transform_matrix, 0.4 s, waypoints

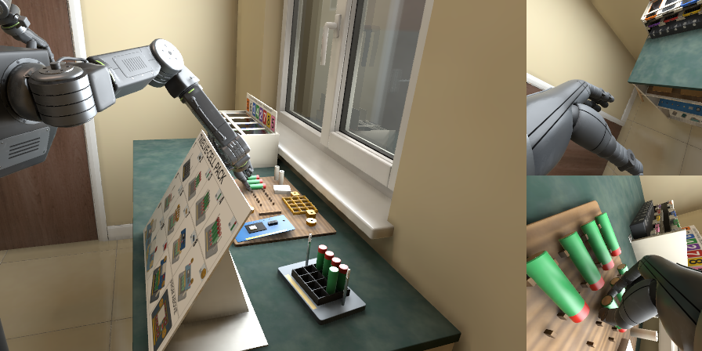R 551 -419 22, 26 -39 -88, 83 56 0, 9, tips 13 23 105, 13 52 106, 5 36 62, -8 34 55, -18 33 50. L 446 229 348, 0 0 -100, -100 0 0, 81, tips 13 10 103, 18 -89 104, 3 -90 105, -11 -90 102, -24 -88 86. Base. Camera -478 -746 500, 90 24 -38, 28 -96 6
right matrix: -0.495 0.828 0.264 0.551 0.733 0.561 -0.385 -0.419 -0.467 0.002 -0.884 0.022; gripper: 0.009; thumb: 0.013 0.023 0.105; index: 0.013 0.052 0.106; middle: 0.005 0.036 0.062; ring: -0.008 0.034 0.055; little: -0.018 0.033 0.050
left matrix: 0.001 -1.000 -0.002 0.446 -1.000 -0.001 0.000 0.229 0.000 0.002 -1.000 0.348; gripper: 0.081; thumb: 0.013 0.010 0.103; index: 0.018 -0.089 0.104; middle: 0.003 -0.090 0.105; ring: -0.011 -0.090 0.102; little: -0.024 -0.088 0.086
base: 0.000 0.000 0.000

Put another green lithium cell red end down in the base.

right matrix: -0.495 0.828 0.264 0.552 0.732 0.561 -0.386 -0.420 -0.467 0.002 -0.884 0.022; gripper: 0.000; thumb: 0.013 0.029 0.104; index: 0.014 0.049 0.105; middle: 0.005 0.036 0.060; ring: -0.008 0.034 0.053; little: -0.018 0.033 0.048
left matrix: 0.001 -1.000 -0.003 0.446 -1.000 -0.001 0.002 0.229 -0.002 0.003 -1.000 0.348
